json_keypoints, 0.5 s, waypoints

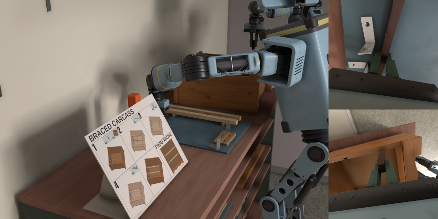R 447 -320 267, 0 0 -100, -96 -28 0, 13. L 521 445 21, 1 0 -100, -98 -19 -1, 13. Base. Camera -617 1705 750, 61 -70 -36, -76 -65 -2
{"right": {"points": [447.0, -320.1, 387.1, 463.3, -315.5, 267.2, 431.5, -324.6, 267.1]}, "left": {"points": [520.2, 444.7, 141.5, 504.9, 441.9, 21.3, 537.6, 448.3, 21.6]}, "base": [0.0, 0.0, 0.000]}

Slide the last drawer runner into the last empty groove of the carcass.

{"right": {"points": [446.5, -320.0, 299.2, 456.2, -317.1, 179.2, 436.8, -322.6, 179.2]}, "left": {"points": [520.2, 444.6, 141.7, 511.3, 443.1, 21.6, 531.2, 447.0, 21.8]}}
